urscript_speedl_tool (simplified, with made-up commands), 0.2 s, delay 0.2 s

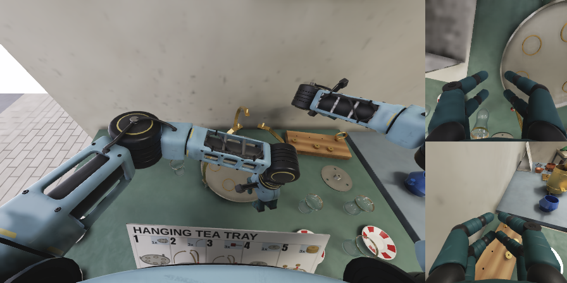R 473 404 475, 84 46 31, 35 0 -94, 5, tips 19 -11 131, 19 11 131, -19 6 131, -19 -7 131. L 147 521 175, -1 100 1, -21 -1 98, 26, tips 19 21 131, 19 -21 131, -19 -21 131, -19 21 131. Base. Head 0 52. Camera 634, 0 79 61, 100 0 0

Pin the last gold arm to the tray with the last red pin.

right: speedl(in_tool([0.000, 0.000, 0.000, 0.00, 0.00, 0.00]), a=5)
right: rq_move(243)
right: set_thumb([0.000, 0.000, 0.000])
right: set_index([0.000, 0.000, 0.000])
right: set_middle([0.000, 0.000, 0.000])
right: set_ring([0.000, 0.000, 0.000])
left: speedl(in_tool([-0.003, 0.000, 0.051, 0.00, 0.00, 0.00]), a=5)
left: rq_move(196)
left: set_thumb([0.000, 0.000, 0.000])
left: set_index([0.000, 0.000, 0.000])
left: set_middle([0.000, 0.000, 0.000])
left: set_ring([0.000, 0.000, 0.000])
set_base([0.000, 0.000, 0.00])
set_head([0.00, 0.00])
